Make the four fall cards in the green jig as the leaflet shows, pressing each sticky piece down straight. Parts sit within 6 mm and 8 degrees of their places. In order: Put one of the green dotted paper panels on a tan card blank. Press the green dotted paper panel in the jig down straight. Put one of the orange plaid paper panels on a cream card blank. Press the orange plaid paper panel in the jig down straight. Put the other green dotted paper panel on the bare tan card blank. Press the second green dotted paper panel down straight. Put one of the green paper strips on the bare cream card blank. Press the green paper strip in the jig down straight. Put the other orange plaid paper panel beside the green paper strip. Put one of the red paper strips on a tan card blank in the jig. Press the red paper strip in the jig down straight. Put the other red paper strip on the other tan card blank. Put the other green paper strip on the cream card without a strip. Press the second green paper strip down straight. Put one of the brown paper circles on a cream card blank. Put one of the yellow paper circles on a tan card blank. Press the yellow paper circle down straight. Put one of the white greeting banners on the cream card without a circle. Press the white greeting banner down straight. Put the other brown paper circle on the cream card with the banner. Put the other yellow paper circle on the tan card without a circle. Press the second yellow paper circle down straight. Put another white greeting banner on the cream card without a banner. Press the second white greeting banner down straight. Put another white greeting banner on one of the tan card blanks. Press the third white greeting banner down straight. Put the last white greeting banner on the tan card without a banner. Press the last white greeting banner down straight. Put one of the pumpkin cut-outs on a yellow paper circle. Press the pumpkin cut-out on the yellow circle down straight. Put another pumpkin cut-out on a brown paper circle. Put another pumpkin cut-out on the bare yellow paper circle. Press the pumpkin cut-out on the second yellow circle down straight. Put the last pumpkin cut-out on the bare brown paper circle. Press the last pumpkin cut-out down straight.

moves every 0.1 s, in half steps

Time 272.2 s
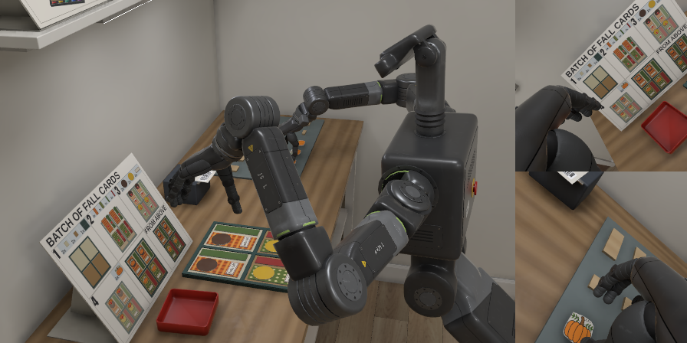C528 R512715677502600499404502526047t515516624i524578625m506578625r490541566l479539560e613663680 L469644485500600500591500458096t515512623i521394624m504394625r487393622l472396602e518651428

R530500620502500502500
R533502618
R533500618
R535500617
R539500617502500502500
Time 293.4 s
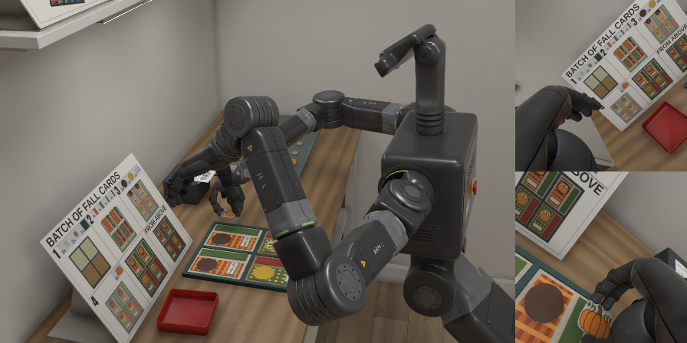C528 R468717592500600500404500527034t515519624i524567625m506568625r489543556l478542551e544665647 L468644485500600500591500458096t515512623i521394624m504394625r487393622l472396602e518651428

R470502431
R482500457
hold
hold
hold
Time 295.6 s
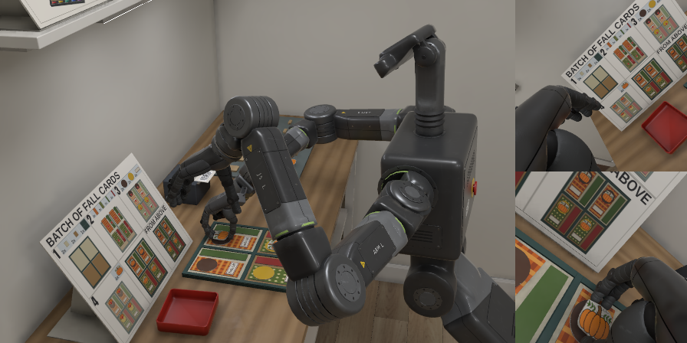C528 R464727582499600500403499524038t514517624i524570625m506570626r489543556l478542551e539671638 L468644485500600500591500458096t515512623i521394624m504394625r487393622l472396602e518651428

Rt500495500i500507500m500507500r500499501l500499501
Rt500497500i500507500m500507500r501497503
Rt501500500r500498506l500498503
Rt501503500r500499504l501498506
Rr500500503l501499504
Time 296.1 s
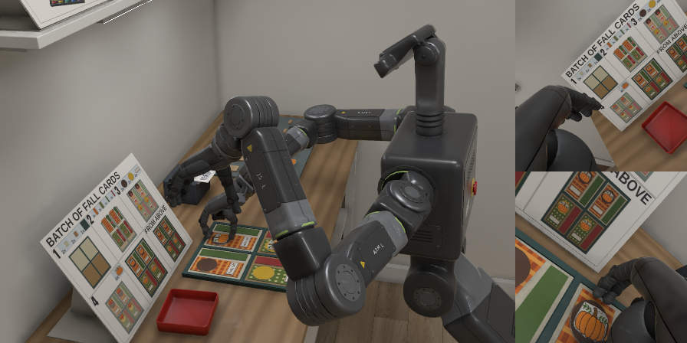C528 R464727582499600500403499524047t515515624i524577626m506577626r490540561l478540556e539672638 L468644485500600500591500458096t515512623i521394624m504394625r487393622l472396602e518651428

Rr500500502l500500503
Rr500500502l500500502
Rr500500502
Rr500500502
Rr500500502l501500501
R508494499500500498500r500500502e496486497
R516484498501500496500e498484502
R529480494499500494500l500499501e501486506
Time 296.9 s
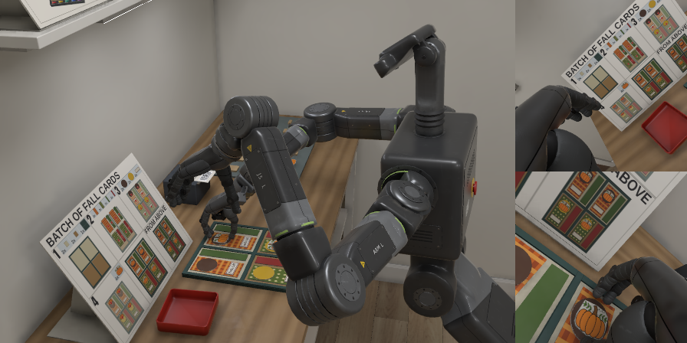C528 R465726582500600500403500524046t515516624i524577626m506577626r490540566l479540559e539670638 L468644485500600500591500458096t515512623i521394624m504394625r487393622l472396602e518651428

R544488492498500490500
R544500492496500489500
R527514496497500491500
R510516500
hold
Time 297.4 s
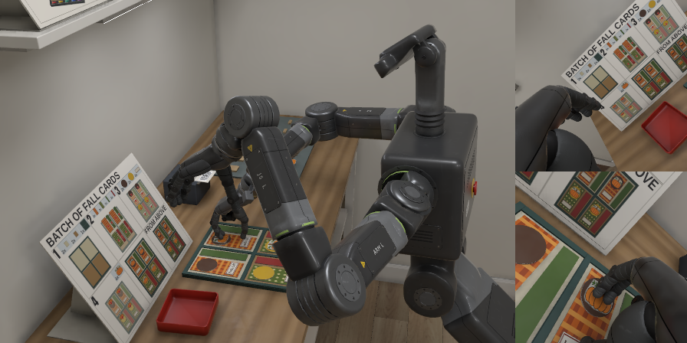C528 R472727580507600498403507524045t515516624i524577625m506577625r490540566l478539560e540670640 L468644485500600500591500458096t515512623i521394624m504394625r487393622l472396602e518651428

R502502500
hold
Ri500501500
R502498502t500499500i500502500m500501500
R503480505
R506458513
R516450539500500502500
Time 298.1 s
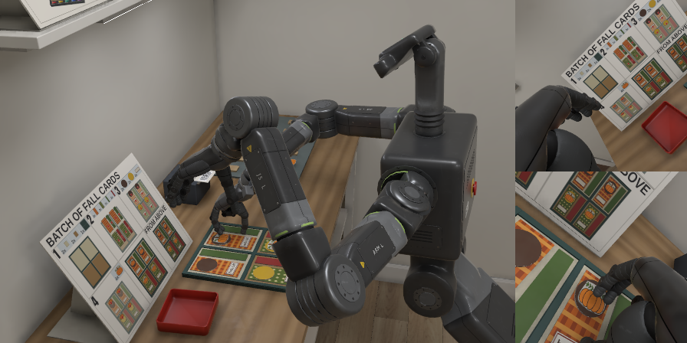C528 R472724581507600498403507524047t515516624i524578625m506578625r490540566l478539560e540669641 L468644485500600500591500458096t515512623i521394624m504394625r487393622l472396602e518651428

R530460569e538474558
R540472595i500499500e557478575
R545478606500500502500e569482579
R548482608e579490579
R548486610502502502500e584492573
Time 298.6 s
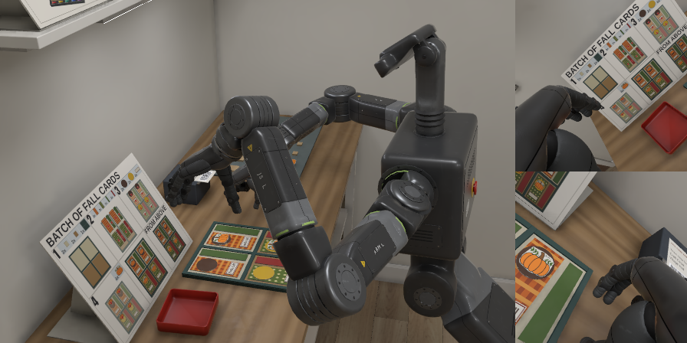C528 R482716606505600498403505524047t515516624i524578625m506578625r490540566l478539560e555664659 L468644485500600500591500458096t515512623i521394624m504394625r487393622l472396602e518651428

R548488610e587492566
R548492612e592492560
R548494612500500502500e595494553
R547496614e596496545
R548498612502502502500e599496539
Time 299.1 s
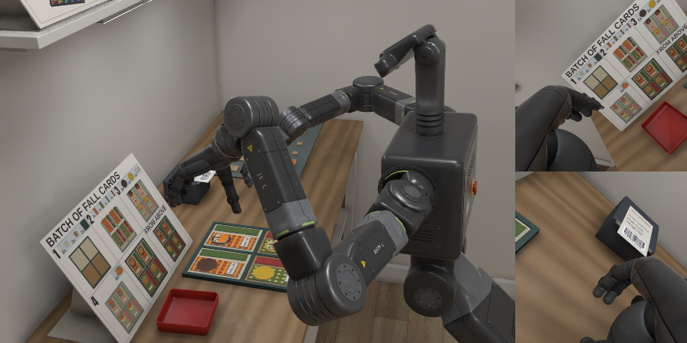C528 R492715631503600499403503525047t515516624i524578625m506578625r490540566l478539560e578663674 L468644485500600500591500458096t515512623i521394624m504394625r487393622l472396602e518651428

R548500612e596496531
R548500610e595496525
R548500610500500502500e590496518
R548500612e587496513
R547500614502502502500e582494508
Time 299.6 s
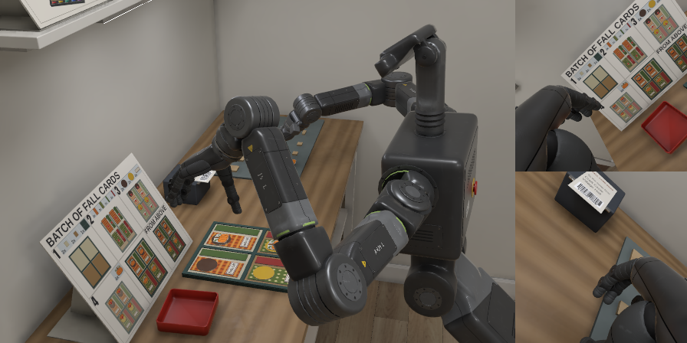C528 R505715661502600499403502526047t515516624i524578625m506578625r490540566l478539560e601662680 L468644485500600500591500458096t515512623i521394624m504394625r487393622l472396602e518651428

R546500612502502502500
R546500612
R546502612500500502500
R546502608
R539502593502502502500
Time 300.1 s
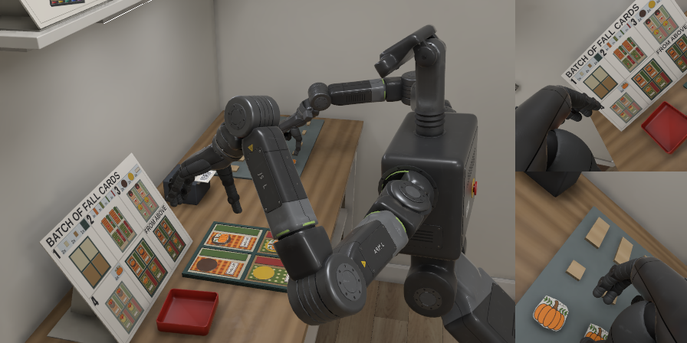C528 R516716688500600500404500526047t515516624i524578625m506578625r490540566l478539560e617661680 L469644485500600500591500458096t515512623i521394624m504394625r487393622l472396602e518651428

R530500571502502502500
R516500539
hold
hold
hold
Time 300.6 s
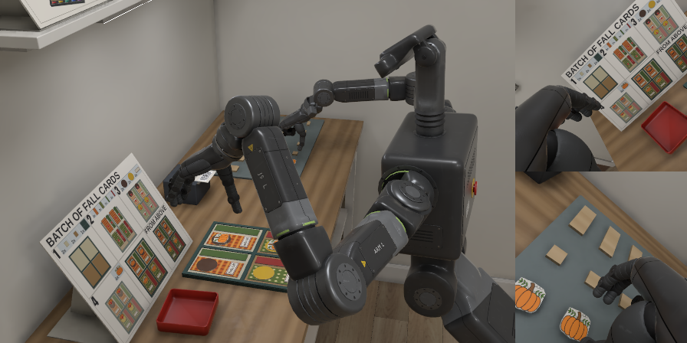C528 R519716695499600500404499527047t515516624i524578625m506578625r490540566l478539560e620661679 L468644485500600500591500458096t515512623i521394624m504394625r487393622l472396602e518651428

hold
hold
R500500500
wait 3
R500518498
R498538498
R498556498500502500500
R498556500
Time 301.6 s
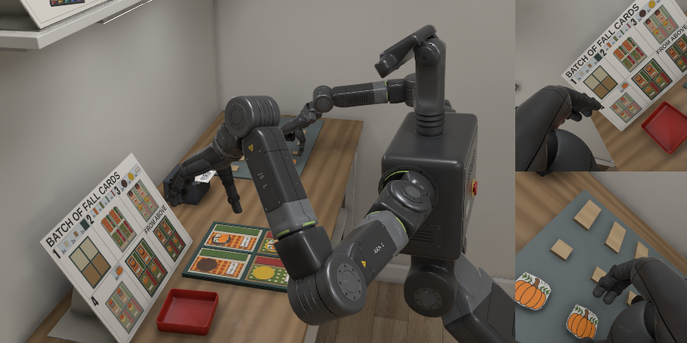C528 R518721695499600500404499527047t515516624i524578625m506578625r490540566l478539560e619663679 L469644485500600500591500458096t515512623i521394624m504394625r487393622l472396602e518651428

R500548500
R500534500e496502499
R500518500e498496500
hold
hold
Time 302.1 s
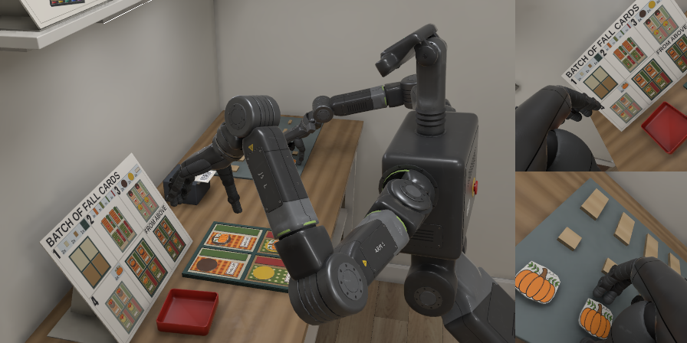C528 R518730695499600500404499528047t515515624i524577625m506578625r490540566l478539560e617664679 L469644485500600500591500458096t515512623i521394624m504394625r487393622l472396602e518651428

Rt500503500i500497500m500497500
Rt500508500i500492500m500492500
Rt500512500i500488500m500488500
Ri500488500m500488500
Rt500513500i500494500m500495500
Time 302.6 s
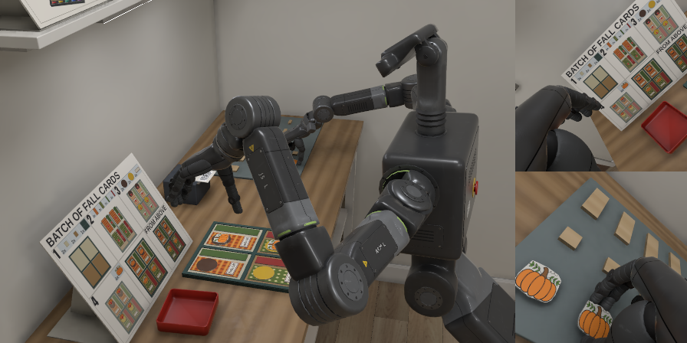C528 R519730695499600500404499528035t515518625i524567626m506568626r490540566l478539560e618664679 L469644485500600500591500458096t515512623i521394624m504394625r487393622l472396602e518651428

Rt500504499i499499499m500499499
Rt501508498i499498499m500498498r500500499l501501498
Rt501513497i499496498m500495497r500500497l501500497
Rt501515497m500495498
Ri500495499r500500497l501500497
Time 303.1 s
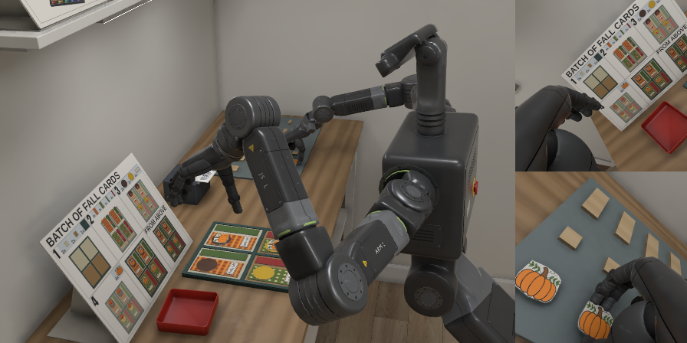C528 R519730695499600500404499528034t515517624i524566625m506567624r490540563l479539557e618664679 L469644485500600500591500458096t515512623i521394624m504394625r487393622l472396602e518651428

Rr500500497
Rl501500497
Ri499496499r500500497l500500498
Rl500500498
R500492500r500501497l500500498
R498472498
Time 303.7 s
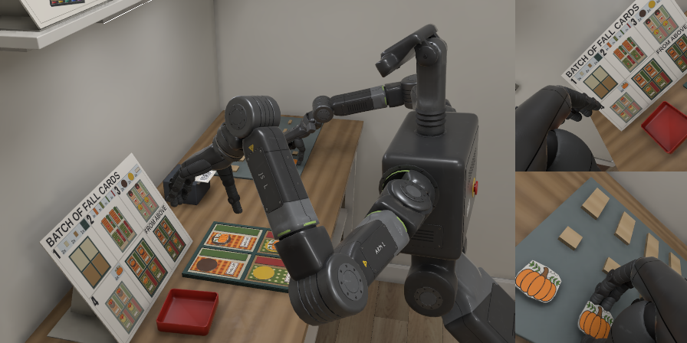C528 R519730695500600500404500528033t515518624i524566625m506567625r490540559l479539553e618664679 L469644485500600500591500458096t515512623i521394624m504394625r487393622l472396602e518651428

R496454485
R493448465t501511499r500501499l500501499
R489452436t501509499i500496499m500496499
R485456411r499501499
R482458392r499501499l500501499
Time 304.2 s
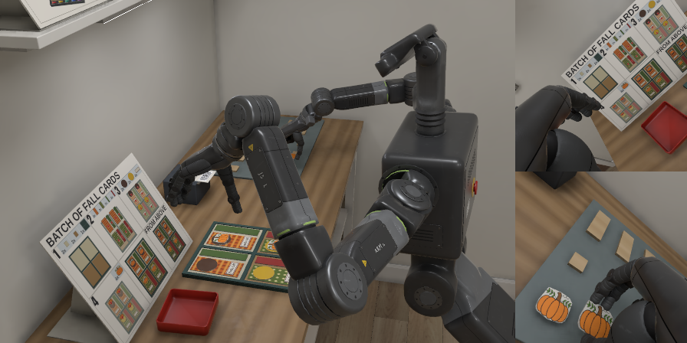C528 R517720686499600500404499528034t515519624i524567625m507568625r490541557l479540552e618662679 L469644485500600500591500458096t515512623i521394624m504394625r487393622l472396602e518651428

R479458386t501511498m499495499
R479462384t501512498i499495499r500502499l500501499
R479466382t501513498i499494499m499494498e447492502
R479472382l500501500e437490501
R480476380e429492499
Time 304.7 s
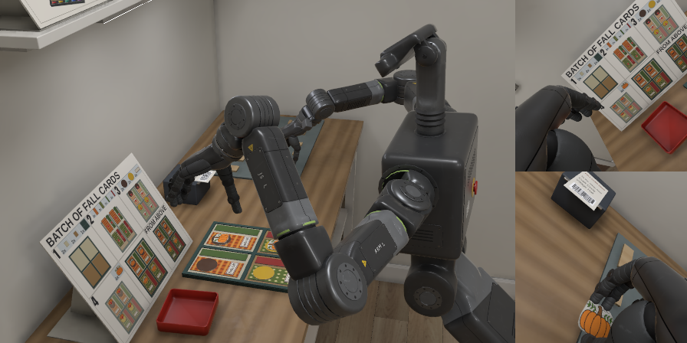C528 R511710655499600501404499528033t515519624i524567626m506568625r490543556l478541551e608660680 L468644485500600500591500458096t515512623i521394624m504394625r487393622l472396602e518651428

R480484380e416496493
R480488380e410498491
R478492379498498500500e398500481
R478496377e393502474
R480500380e388502463
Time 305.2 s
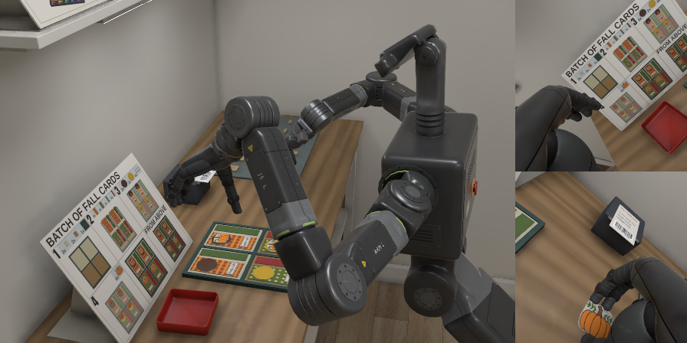C528 R506708625499600500404499528033t515519624i524567626m506568625r490543556l478542551e585660676 L468644485500600500591500458096t515512623i521394624m504394625r487393622l472396602e518651428

R480500380e386502452
R480504380e383504442
R480504378e385506430
R480508380t500511498e391508421
R480508380t500513498e398508412
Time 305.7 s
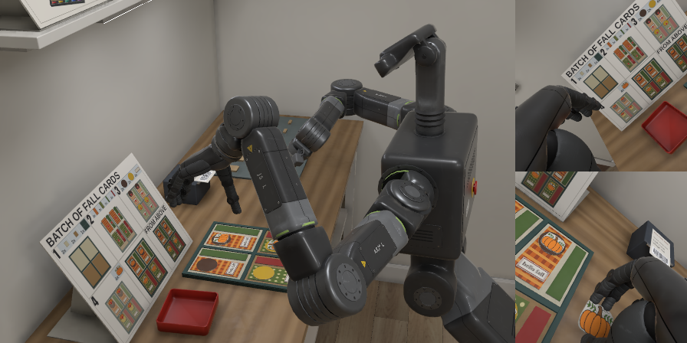C528 R501709598499600500404499527033t515519624i524567626m506568625r490543556l478542551e557661661 L468644485500600500591500458096t515512623i521394624m504394625r487393622l472396602e518651428

R481514382t500511498e407512405
R481514382t501509499i499496499m501496499e415512396
R482518380e423514393
R481520382e434516389
R481522384500498500500e444514386
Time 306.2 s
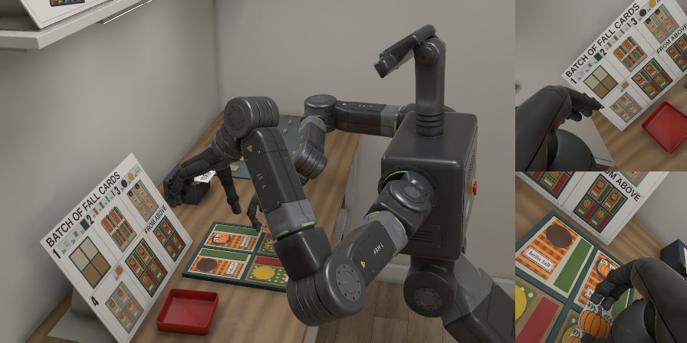C528 R496713568499600500404499527034t515519624i524567626m507568625r490543556l478542551e537664636 L468644485500600500591500458096t515512623i521394624m504394625r487393622l472396602e518651428

R483522388
R486520403
R491514428t501511498i499495498m499495498
R494508459t501512498i499494498m499494498
R499502482t501509499i500496499m499496499
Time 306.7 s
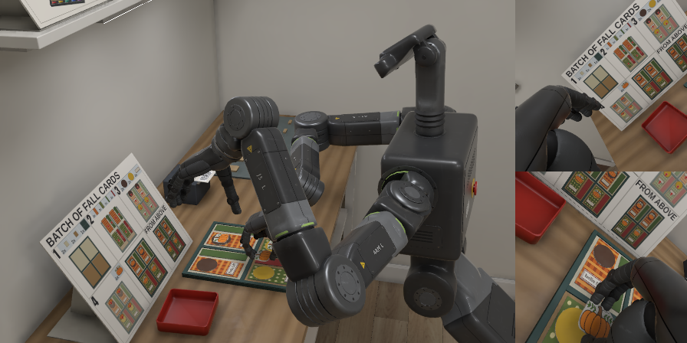C528 R492718544500600501404500527034t515519624i524567625m506568625r490543556l478542551e529668615 L468644485500600500591500458096t515512623i521394624m504394625r487393622l472396602e518651428

hold
Rm500496499
R502498502
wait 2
R502498502
R503498505
